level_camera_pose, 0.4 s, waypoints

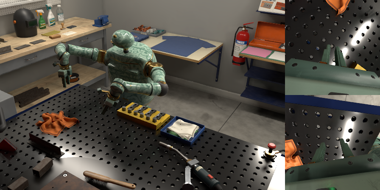R -524 910 1877, 0 100 0, 25 0 97, 44. L -221 916 1521, -45 88 14, 17 -7 98, 15. Base. Camera 1026, 0 47 88, 100 -1 0
R369728719500600500525500597044 L445729630455588514517493598015 B500500500

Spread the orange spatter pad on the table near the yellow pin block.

L408747637443572538556500583015
